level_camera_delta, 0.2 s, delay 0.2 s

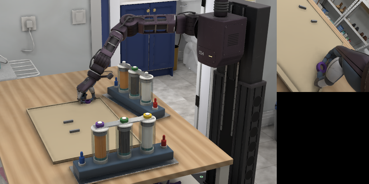R -227 841 1897, 0 100 0, -80 0 -60, 17, tips 13 15 91, 15 52 92, 5 37 62, -8 34 55, -18 32 50. Base. Camera 847, 0 38 92, 100 -1 0

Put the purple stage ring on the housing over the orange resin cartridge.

R500502501500500500483t500507499i501495497m500500497r500500497l501500497 B500500500
